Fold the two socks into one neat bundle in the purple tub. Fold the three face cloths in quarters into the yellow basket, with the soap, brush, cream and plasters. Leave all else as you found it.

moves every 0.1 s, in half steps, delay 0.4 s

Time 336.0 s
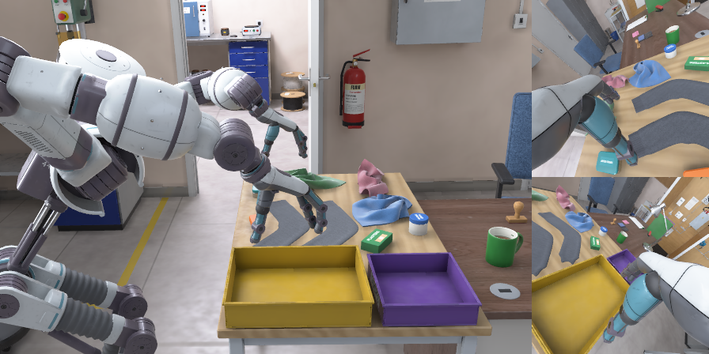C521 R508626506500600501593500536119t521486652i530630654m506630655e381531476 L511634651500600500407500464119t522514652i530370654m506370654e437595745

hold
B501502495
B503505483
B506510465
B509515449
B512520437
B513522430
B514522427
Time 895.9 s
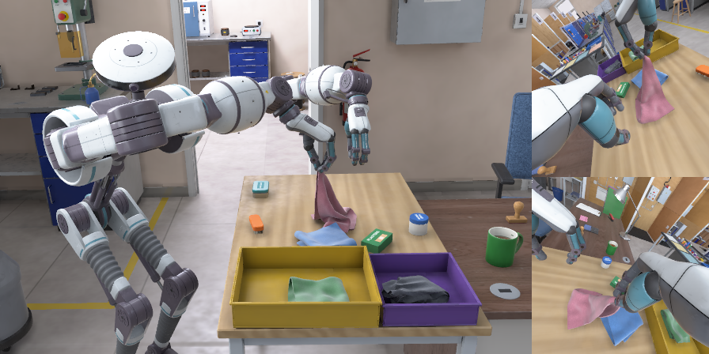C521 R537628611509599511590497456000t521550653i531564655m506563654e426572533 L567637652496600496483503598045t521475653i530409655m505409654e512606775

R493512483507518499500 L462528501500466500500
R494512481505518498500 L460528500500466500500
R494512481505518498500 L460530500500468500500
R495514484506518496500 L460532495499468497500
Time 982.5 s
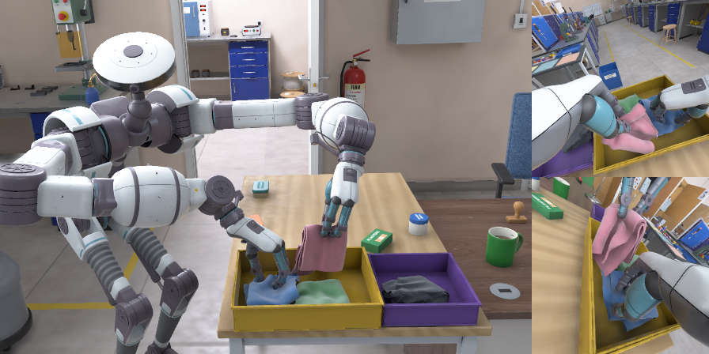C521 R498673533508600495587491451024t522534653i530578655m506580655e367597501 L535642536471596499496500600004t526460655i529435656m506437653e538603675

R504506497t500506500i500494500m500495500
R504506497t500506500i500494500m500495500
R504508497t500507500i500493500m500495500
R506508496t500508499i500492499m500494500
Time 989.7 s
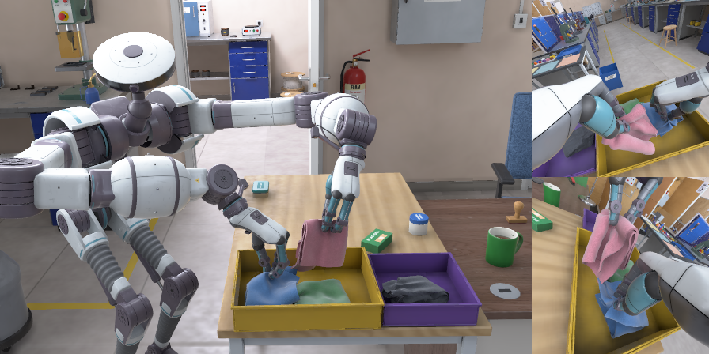C521 R501665530508600498585492449001t520542654i528562654m506564654e367593501 L535638534471596499496500600004t526460655i529435656m506437653e537600672

R499520502 L500516500
R503508499 L501504498
R500508500500498500500
R499504502e504494502
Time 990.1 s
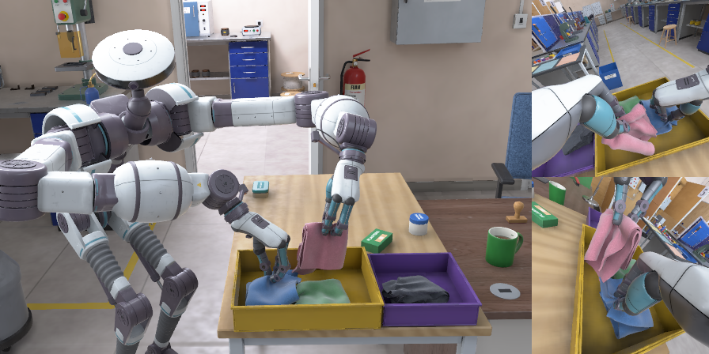C521 R501670531508600497586492450001t520542654i528562654m506564654e368596501 L535642535471596499495500600004t526460655i529435656m506437654e537602673

hold
hold
hold
hold
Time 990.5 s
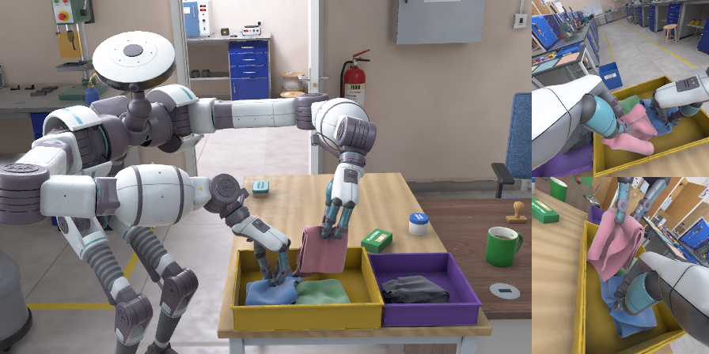C521 R501671531508600497587491451001t520542654i528562654m506564654e369596501 L535642535471596499495500600004t526460655i529435656m506437654e537602673

hold
hold
hold
R497502501t505534487i500481491
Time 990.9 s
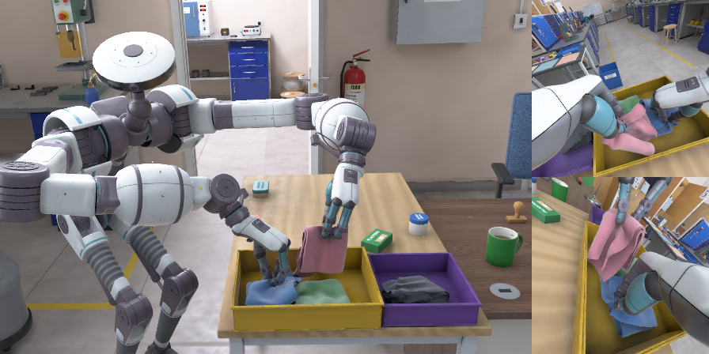C521 R501671531508600496587491451001t520542654i528562654m506564654e369596501 L535642535471596499495500600004t526460655i529435656m506437654e537602673

R496500503t504522492i501492496m500501498
R495500502t502500498i501511501m500513501
R495500502t501487499i499523500m500522501
R495500502t501483500i499523499m500520501
R496498503t500484500i499521498m500517500
R496498503t500494500i500510499m501511500
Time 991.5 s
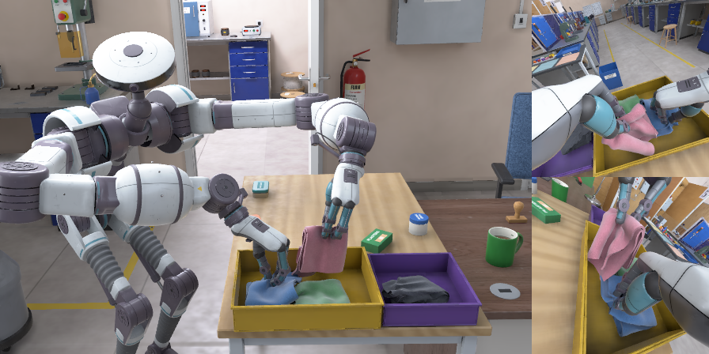C521 R501671532508600496587491451003t520544653i530566655m506569653e368596501 L535642535471596499495500600004t526460655i529435656m506437654e537602673

R495498504i500501500
R495498504t500501500
R495498504t500506499i500501500m500501500
R496498503t501511499i500499500m499497500
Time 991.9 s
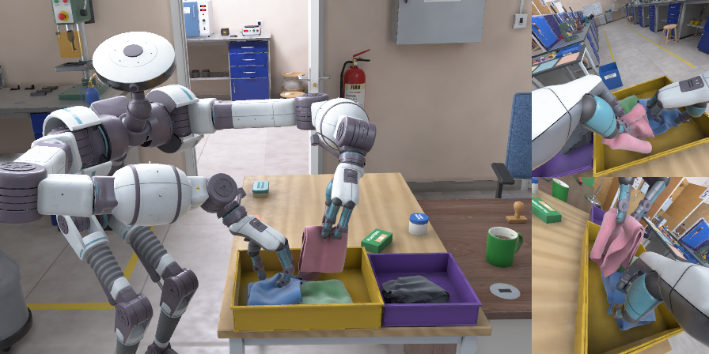C521 R500671532508600497587491451043t521527653i529591654m506591654e367596501 L535642535471596499495500600004t526460655i529435656m506437654e537602673

R495500502t501516497i500496499m499494499
R494500504t501517497i500492499m500493499
R494498504t500510497
Rt500502500i500498500
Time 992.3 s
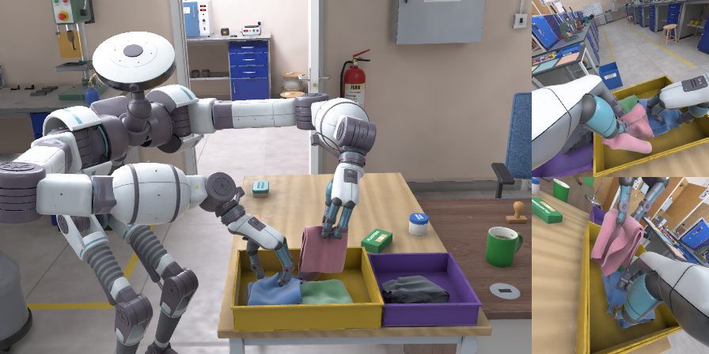C521 R499670533508600496587491451039t522532653i530590654m506593654e367596501 L535642535471596499495500600004t526460655i529435656m506437654e537602673

Rt499482503i500504501m500501501
hold
hold
hold
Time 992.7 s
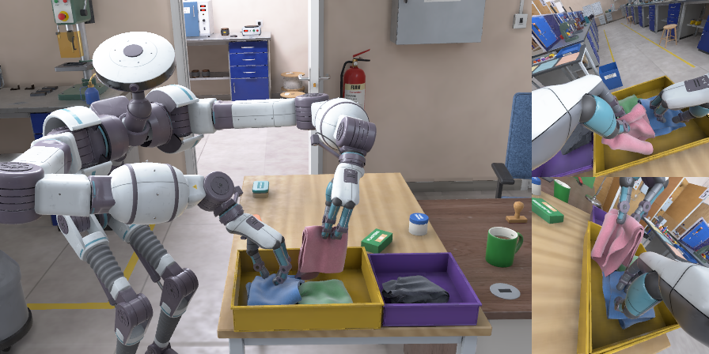C521 R498670533508600497587491451017t522547650i529583653m506587653e366596501 L535642535471596499495500600004t526460655i529435656m506437654e537602673

R500494500500502500500
R500488500
R500480500502502501500
R498474499504502502500
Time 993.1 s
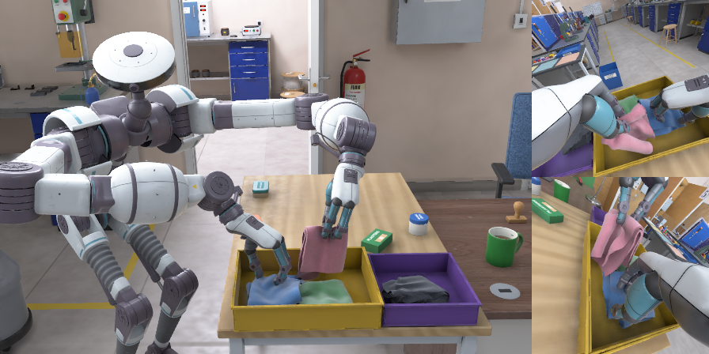C521 R498670533508600497587491451038t521529653i530587654m506588654e366596501 L535642535471596499495500600004t526460655i529435656m506437654e537602673

R496468498504504500500e496478503
R496464498504506500500e490478502
R494464499505510498500e490482502
R491464500508514497500
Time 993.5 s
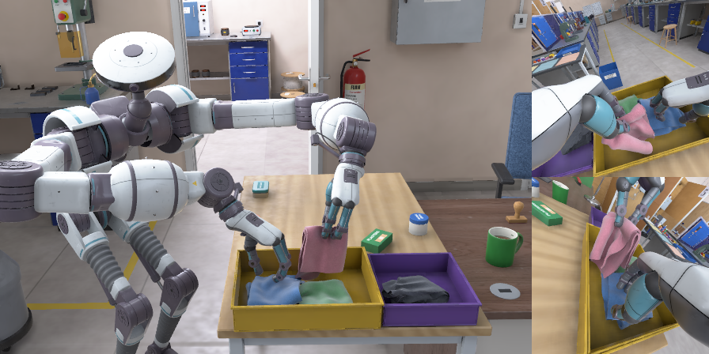C521 R498667533507600498586492450038t521529653i530587654m506588654e366594501 L535642535471596499495500600004t526460655i529435656m506437654e537602673

R488466501510516498500
R487464500510518498500
R483468503512518499500
R480468503510516498500
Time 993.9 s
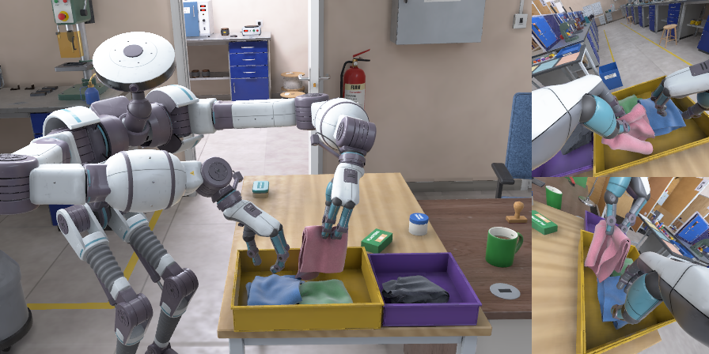C521 R496659533509600502582494443038t521529653i530587654m506588654e364591501 L535642535471596499495500600004t526460655i529435656m506437654e537603673

R480472503510516498500
R481476502507514499500
R484482501507510499500
R487486503504508500500e490486502
